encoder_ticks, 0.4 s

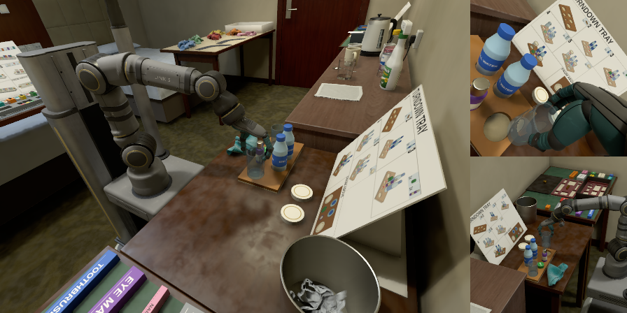R joints -40 -11 -26 111 -11 42 10, 455 88 117, 0 -1 -100, 99 17 0, 44, tips 12 11 105, 18 67 105, 3 67 106. Torso joints 269. Base. Camera 687 -379 481, -44 69 -58, 86 50 -7
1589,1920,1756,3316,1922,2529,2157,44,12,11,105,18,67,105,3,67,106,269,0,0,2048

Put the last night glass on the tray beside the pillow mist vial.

1600,1915,1840,3356,1840,2519,2323,29,14,28,102,18,56,104,3,61,104,269,0,0,2048
